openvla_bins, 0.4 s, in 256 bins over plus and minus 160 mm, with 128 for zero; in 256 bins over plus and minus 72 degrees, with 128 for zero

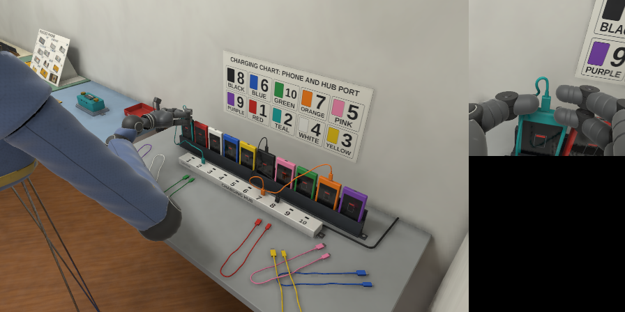R -208 -182 1440, 61 -27 75, 79 26 -55, 18, tips 0 -21 159, 15 20 160, -15 20 160. Base. Camera 1661, 1 -84 -54

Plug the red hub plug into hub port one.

147 160 65 122 128 123 30 128 128 128 128 128 128 128 128 128 128 128 128
